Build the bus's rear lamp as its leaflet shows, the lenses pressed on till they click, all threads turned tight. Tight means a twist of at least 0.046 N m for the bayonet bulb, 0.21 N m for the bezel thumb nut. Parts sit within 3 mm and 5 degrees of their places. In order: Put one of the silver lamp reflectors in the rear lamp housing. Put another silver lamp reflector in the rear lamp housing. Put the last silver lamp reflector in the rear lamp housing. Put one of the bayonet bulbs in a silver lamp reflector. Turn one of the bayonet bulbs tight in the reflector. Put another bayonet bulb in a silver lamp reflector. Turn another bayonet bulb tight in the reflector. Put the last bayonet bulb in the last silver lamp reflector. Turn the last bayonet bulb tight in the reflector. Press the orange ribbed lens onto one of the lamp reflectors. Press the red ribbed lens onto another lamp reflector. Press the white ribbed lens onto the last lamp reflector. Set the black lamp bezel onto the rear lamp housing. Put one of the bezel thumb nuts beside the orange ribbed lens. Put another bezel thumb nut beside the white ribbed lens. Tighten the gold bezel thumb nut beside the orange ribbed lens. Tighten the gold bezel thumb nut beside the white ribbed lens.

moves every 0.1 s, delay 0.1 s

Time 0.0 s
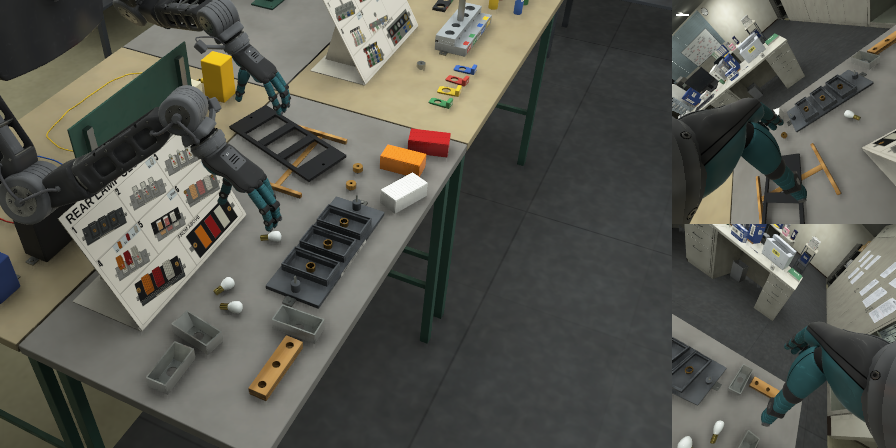C542 R459739520500600500588500453096t515488623i521606624m504606625r487607622e358734528 L455759640500600499411501546096t515512623i521394624m504394625r487393622e373731717

hold
R506497497e505495494 L507498502500504500500
R515492492e512487486 L518495506500511500500
R527486487e520475476 L528491509500518500500
R535482483e525465469 L533489510500523500500
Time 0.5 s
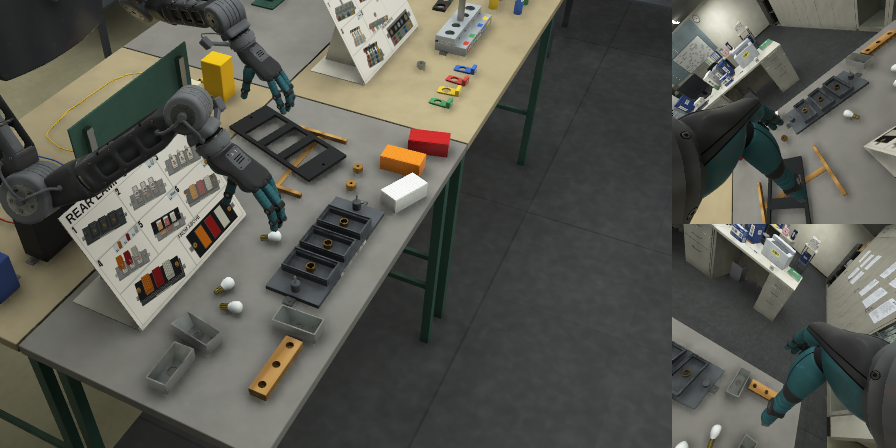C542 R465736517500600500588500453096t515488623i521606624m504606625r487607622e363729523 L461757643500600499418500557096t515512623i521394624m504394625r487393622e381728721

R537481480e528463474 L533489509500527500500
R537481479e528465485 L533490509500528500500
R532483484e524468490 L532490510500528500500
R526486487e519473493 L531490510500528500500e539480504
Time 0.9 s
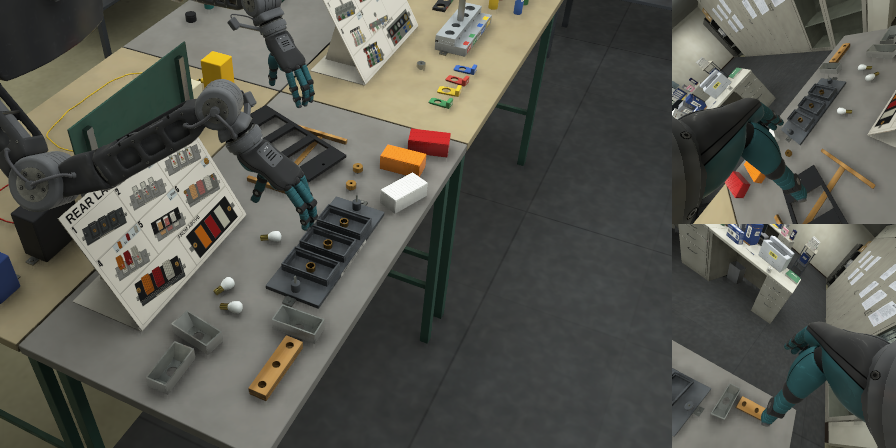C542 R479728510499600500588501453096t515488623i521606624m504606625r487607622e374715516 L475753647500600500446500584096t515512623i521394624m504394625r487393622e398718728

R516492490 L531490509500528500500e539484498
L532489509499528501500
L531489509499524500500
L527491508500519500500
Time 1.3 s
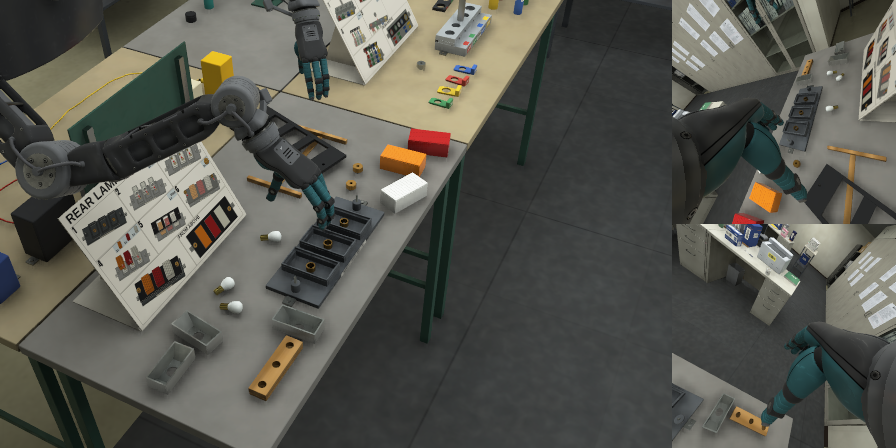C542 R484726507500600500588500453096t515488623i521606624m504606625r487607622e377710515 L488748651500600500480500598096t515512623i521394624m504394625r487393622e414711726

L517495505500512500500
R500500500 L508497502
hold
hold
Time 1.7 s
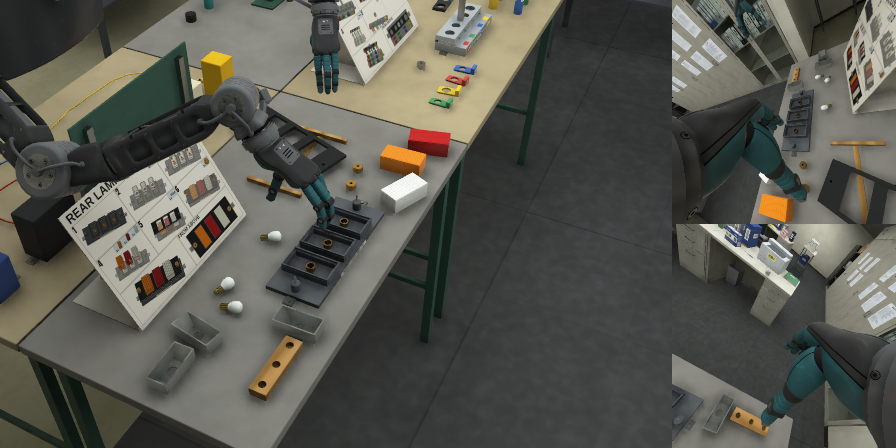C542 R484726507500600500588500453096t515488623i521606624m504606625r487607622e377711515 L492746652500600500491500600096t515512623i521394624m504394625r487393622e419710724

hold
B503500504
B510500515
L501500500 B521500530
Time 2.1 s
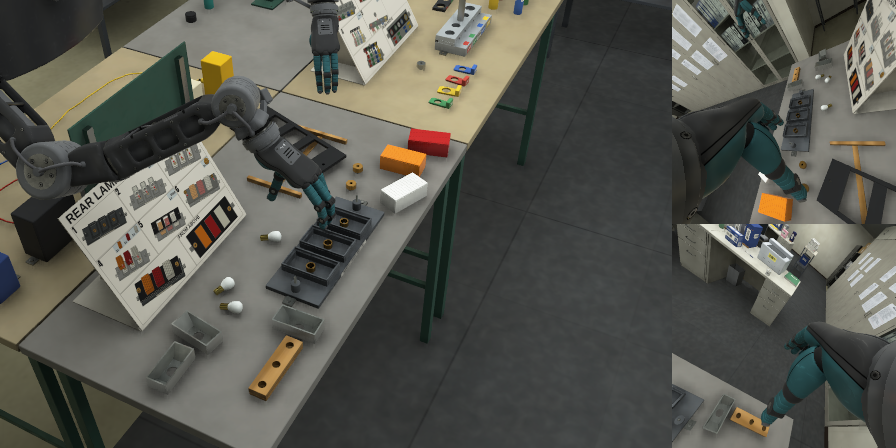C542 R486726509500600500589500454096t515488623i521606624m504606625r487607622e380711515 L493747654500600500489500599096t515512623i521394624m504394625r487393622e418710725

B531499545
B540498558
B547497568
B552494575
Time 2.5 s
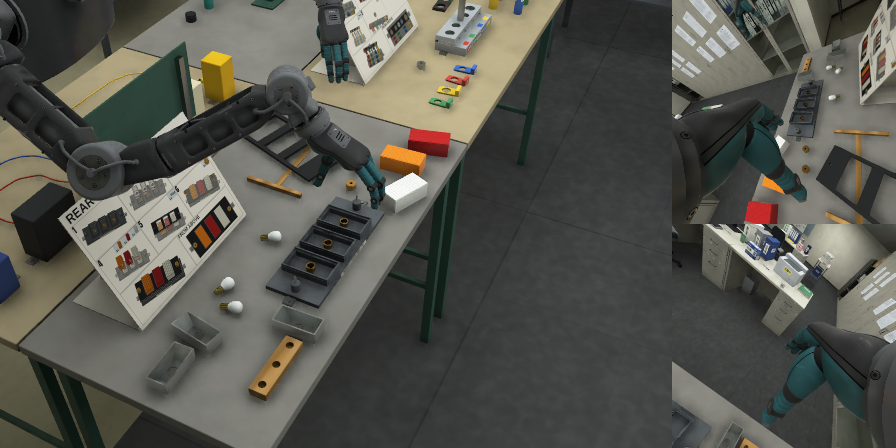C542 R514726525500600500595500468096t515488623i521606624m504606625r487607622e408711515 L499747669500600500474500597096t515512623i521394624m504394625r487393622e414710728

R501499500 B554491578
B553488577
B549486573
B543485566
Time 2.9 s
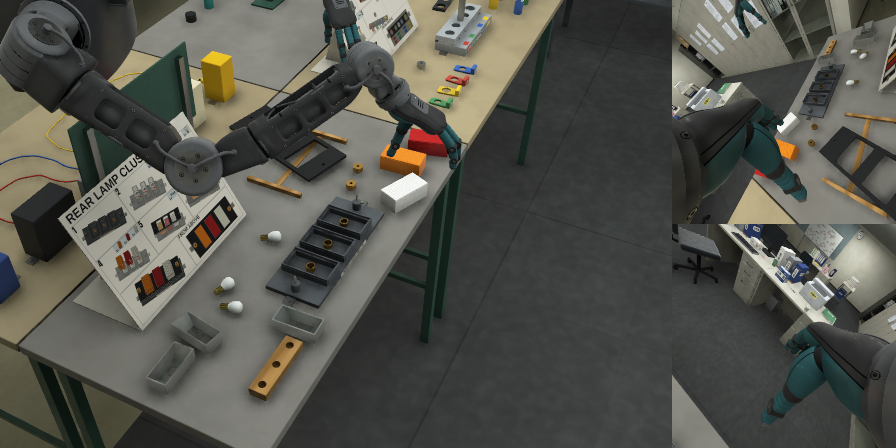C542 R549726551500600500599500490096t515488623i521606624m504606625r487607622e447710518 L502746688500600500454501589096t515512623i521394624m504394625r487393622e407710727

B536485556
B527487544
B517491529
B507496513
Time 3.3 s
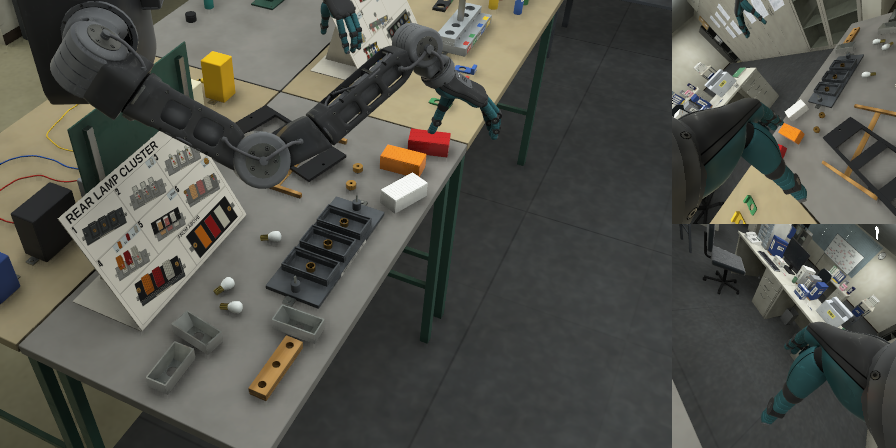C542 R565726567500600500600500503096t515488623i521606624m504606625r487607622e469710522 L501746698500600500442501582096t515512623i521394624m504394625r487393622e401710724

hold
hold
hold
hold
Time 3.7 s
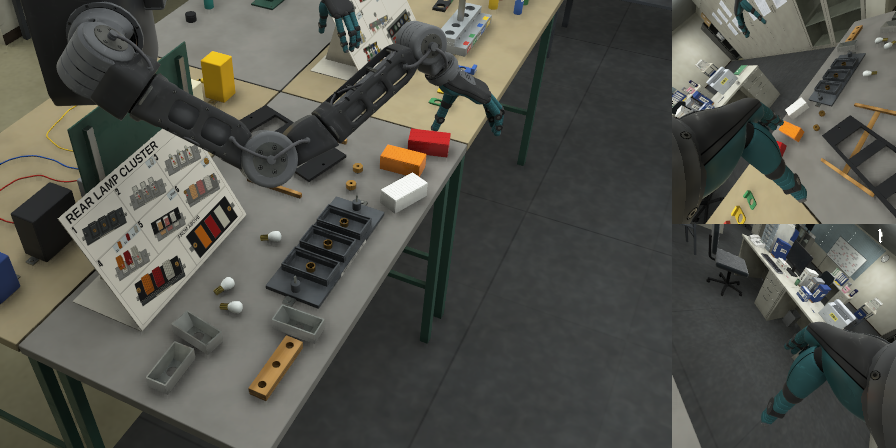C542 R565726568500600500600500503096t515488623i521606624m504606625r487607622e469711522 L501747698500600500442500581096t515512623i521394624m504394625r487393622e401710724

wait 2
Rr500499500
Ri501500500m501500500r500482501
Ri502500500r501452490
Rm502500500r502437461
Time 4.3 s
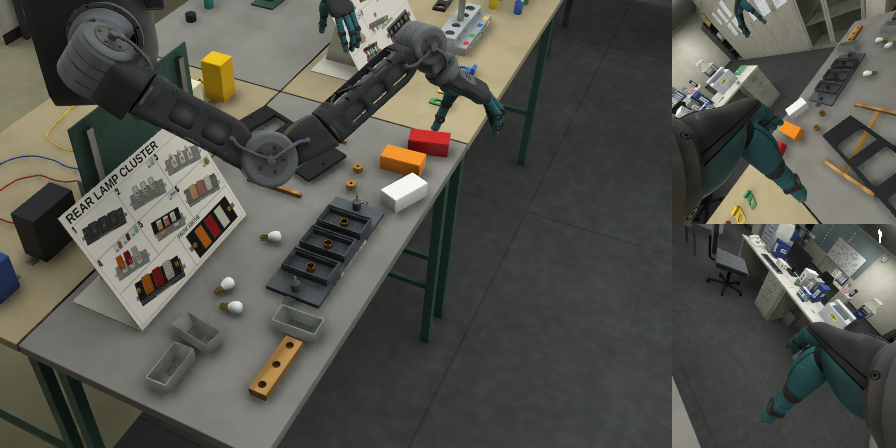C542 R565726568500600500600500503096t515488623i522605624m505606625r488585622e469711522 L501747698500600500442500581096t515512623i521394624m504394625r487393622e401710724

Ri502500500r502455449
hold
Rr501498480
Rr500500492
